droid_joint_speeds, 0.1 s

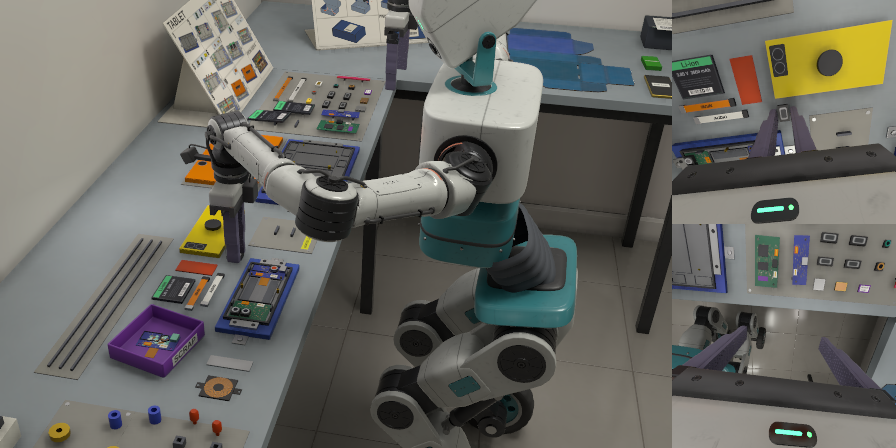R joints 158 79 -120 122 -59 115 -134, 285 -360 964, 0 0 -100, 0 -100 0, 128. L joints 112 57 -105 101 102 -91 47, 457 303 834, 0 0 -100, 7 -100 0, 22. Torso joints 196. Base. Camera -58 1503 1726, 21 -82 -54, -96 -26 2

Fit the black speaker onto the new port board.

[0.00, 0.00, 0.00, 0.00, 0.00, 0.00, 0.00, 0.00, 0.00, 0.00, 0.00, 0.00, 0.00, 0.00, 0.00, 0.92, 0.000, 0.000, 0.000, 0.00]
